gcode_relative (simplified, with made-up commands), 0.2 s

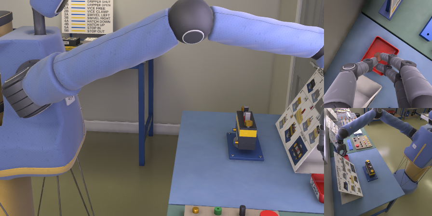R 1014 -350 106, 9 -19 -98, -91 -42 0, 0, tips 0 -11 176, 15 14 178, -15 4 176. Base. Camera 500 -1492 680, -1 94 -34, 100 1 1

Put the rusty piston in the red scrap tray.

G91 G1 X0.8 Y1.1 Z-24.4 A-1.4 B0.6 C0.0 S0.0
M100 (base) 0.0 0.1 0.0
